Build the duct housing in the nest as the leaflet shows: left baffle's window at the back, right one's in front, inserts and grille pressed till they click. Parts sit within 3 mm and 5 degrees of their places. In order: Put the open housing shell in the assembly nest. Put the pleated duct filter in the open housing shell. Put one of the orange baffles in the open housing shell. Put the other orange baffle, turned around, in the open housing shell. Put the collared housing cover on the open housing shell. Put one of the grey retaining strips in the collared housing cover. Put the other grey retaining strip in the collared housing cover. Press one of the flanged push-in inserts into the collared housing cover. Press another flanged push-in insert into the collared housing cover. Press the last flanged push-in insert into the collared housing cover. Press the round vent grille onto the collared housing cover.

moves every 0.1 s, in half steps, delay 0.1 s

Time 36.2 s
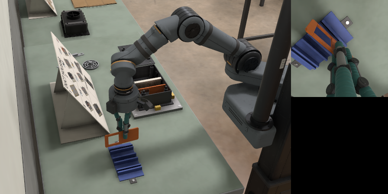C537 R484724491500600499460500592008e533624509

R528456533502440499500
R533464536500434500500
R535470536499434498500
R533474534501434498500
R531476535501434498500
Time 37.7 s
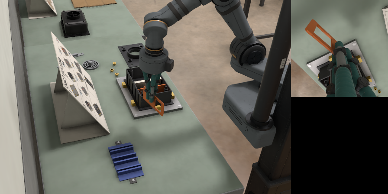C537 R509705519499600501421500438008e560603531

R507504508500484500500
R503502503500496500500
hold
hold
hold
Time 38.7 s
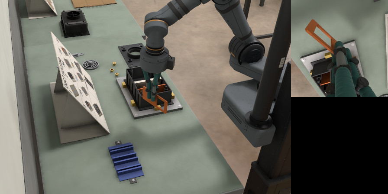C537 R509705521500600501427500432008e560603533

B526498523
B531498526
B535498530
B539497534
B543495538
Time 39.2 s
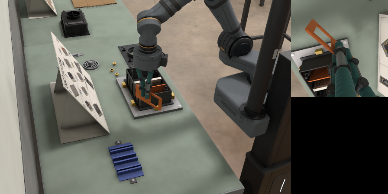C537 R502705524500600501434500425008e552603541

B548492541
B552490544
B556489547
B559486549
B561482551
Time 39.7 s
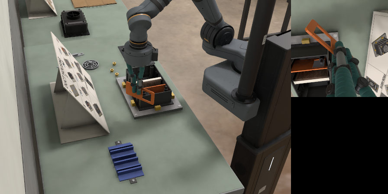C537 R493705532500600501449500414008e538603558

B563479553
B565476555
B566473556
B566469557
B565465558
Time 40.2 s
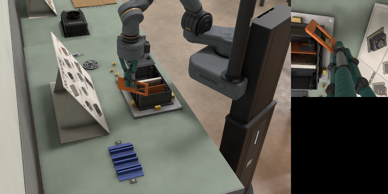C537 R487705542499600501466500406008e528603574

B564463557
B563460558
B560457558
B557456557
B554455555
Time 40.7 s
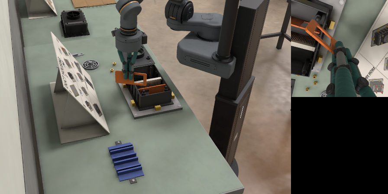C537 R486705556499600500487500401008e518603596

B550453554
B547453553
B543454551
B539454549
B535456547
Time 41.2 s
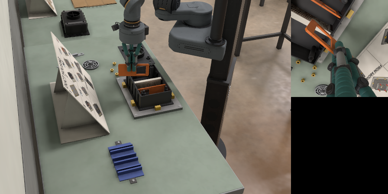C537 R489705571499600500507500400008e512603616

B530458544
B526460540
B523463537
B520467534
B517470531
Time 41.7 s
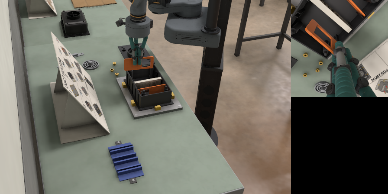C537 R495705584499600500524500403008e509603634

B513474526
B511478522
B509482518
B506486515
B504490510
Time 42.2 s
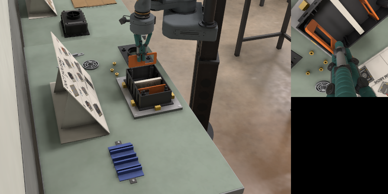C537 R499705589499600500531500405008e509603640

B502495506
hold
hold
hold
hold
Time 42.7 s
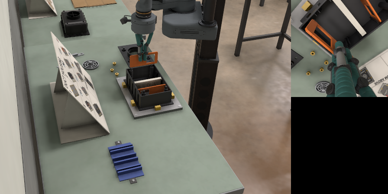C537 R500705590499600500532500405008e509603642

R501512498
R505526494499502498500
R505538494
R503542497
R502544499500500500500
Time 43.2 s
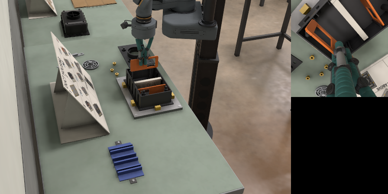C537 R501713589500600500532500405008e509606638

R500542500
R500542500
R500542500
R501542502
R500542500
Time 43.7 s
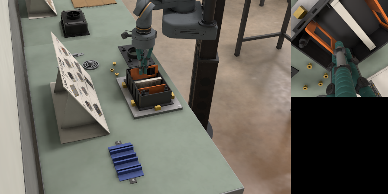C537 R501723589500600500531500405008e508610633

R500538500
R500532500
R500518500
hold
hold
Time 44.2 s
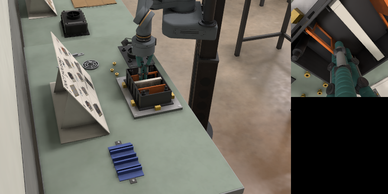C537 R501731589500600500531500405008e507614629

R500500500500500500520
hold
hold
hold
hold
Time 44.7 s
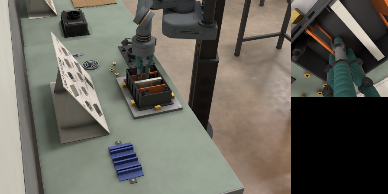C537 R501731589500600500531500405028e507614629

hold
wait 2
R500480500
R500458500
R500438500
R499434504500502500540
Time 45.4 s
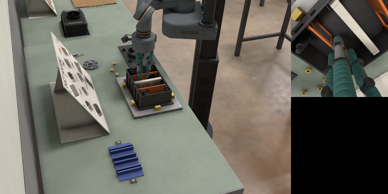C537 R501723589500600500531500405028e508610633

R497446520500508500540
R496468543502518499540
R492482573502528499540
R488492597502538499540
R488498610500542500540
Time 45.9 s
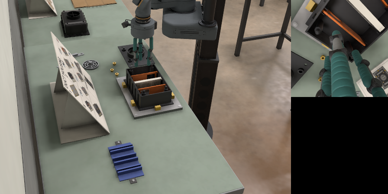C537 R499714601500600500516500401054e508603644

R489504612500544500540
R490508611501544498537
R489512607501544498500
R488516610504544499500
R488520610504544499500e493500575
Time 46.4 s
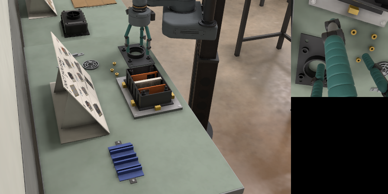C537 R496716631500600499474499403099e506597666

R489524607502542499500e493508577
R489530607499542498500e494506566
R491538598499538498500e491510548
R493544583502534499500
R495542556502522499500
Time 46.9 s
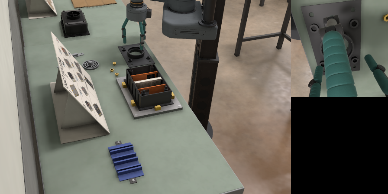C537 R493726661500600500437500422104e504599684

R496534528502512499500
R499520511
hold
R500500500
hold
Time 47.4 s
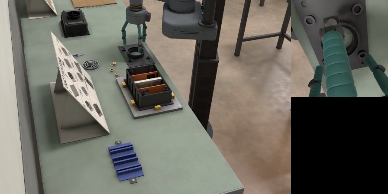C537 R492731664501600500433501426104e501601682

R498504501
R498520499
R499540496
R499550496
R499550498
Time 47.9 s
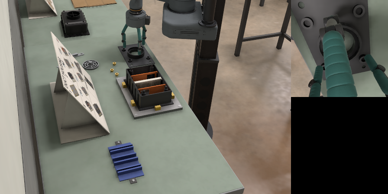C537 R492737664501600501433501426104e499605678

R500530500
R501510502498500501500
hold
R500500500500500500475
hold
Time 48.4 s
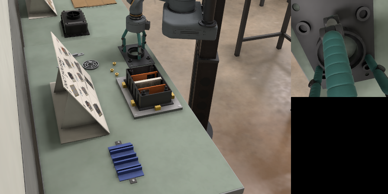C537 R492742664500600500433500426104e496610673

hold
hold
hold
hold
hold
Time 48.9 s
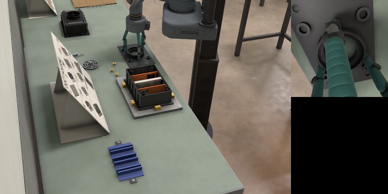C537 R492743664500600500433501426090e496610673

hold
hold
hold
R500488500
R502472499e519480530
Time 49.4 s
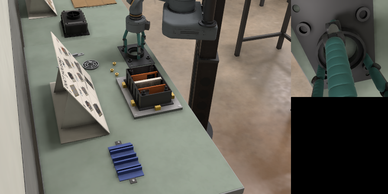C537 R492742664500600500433500426090e497609673

R504448491e536464554
R507428479e546460564
R516420460e546466551
R522426439e540476530
R526436424
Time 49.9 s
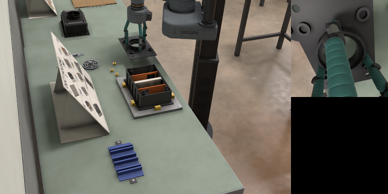C537 R494726658500600501433500426090e506602685

R530446416
R533456411
R534462407
R535470405498500499500
R534476403
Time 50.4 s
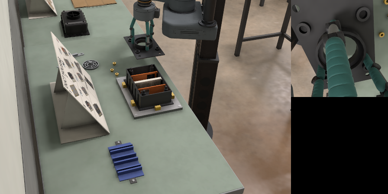C537 R503712635500600501433501426090e510600680

R535480405
R535484405
R534494407
R531500414
R522508438
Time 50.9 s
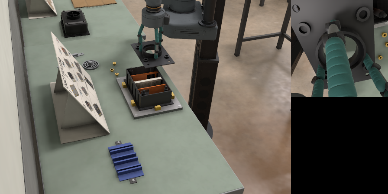C537 R512709609501600501433501426090e512603661

R512512463
R506510484
hold
hold
hold
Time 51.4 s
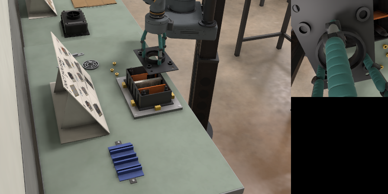C537 R515711602501600500433500426090e513607653

R494500485
R488502466
R484504453
R483504447
R482504445
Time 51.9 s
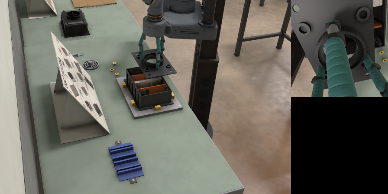C537 R512712594501600501433501426090e512609648

R480504445
R481506447
R484508453
R488512464
R491516476
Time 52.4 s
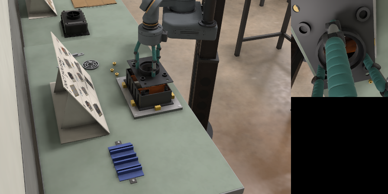C537 R508713581501600501433501426090e510615635

R496518487
R499518496
R500520500
R501520502
R500518500
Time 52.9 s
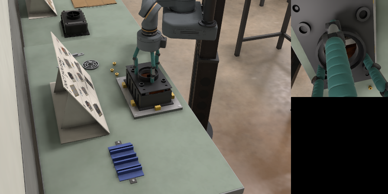C537 R507719578501600500433500426090e510619631

R500516500
hold
hold
R501500502500500500500
hold
R500502500500500500512
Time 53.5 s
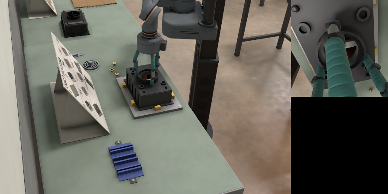C537 R507722578501600500433501426090e510620631

hold
hold
hold
hold
hold
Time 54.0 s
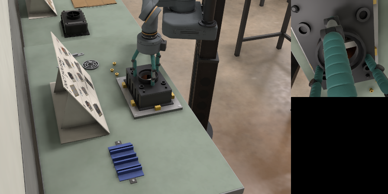C537 R507722578501600500433501426102e510620630

R500472500
R496448501500500500460
R484446509500500500460
R466460518500498500460
R436474531500498500460
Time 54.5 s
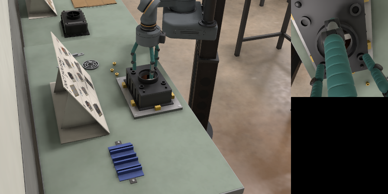C537 R505712579501600500433500425093e509616633

R410484541502496499460e456494536
R399492548502496499462e450502535
R399498548500496500500
R401504547500496500500
R401508545501496502500
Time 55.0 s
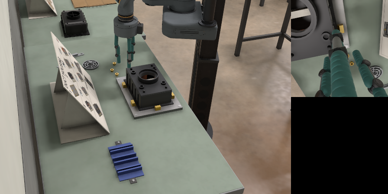C537 R478709592501600500437501423044e495614644

R399510546501496502500
R399512548501496502500
R401514547500496500500
R401516547500496500500
R401520545501496502500
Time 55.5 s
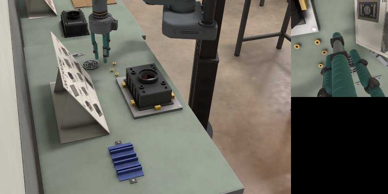C537 R450713605501600500440501420042e481618650

R401522545501494502500
R403524545
R403528545501496502500
R405532544501496502500
R406536544499496502500
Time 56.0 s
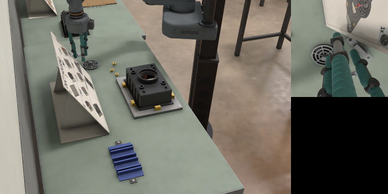C537 R427719616502600501443501418042e469626653

R412544540499496502500
R421552535
R446550522501498502500
R474540510
R490520501
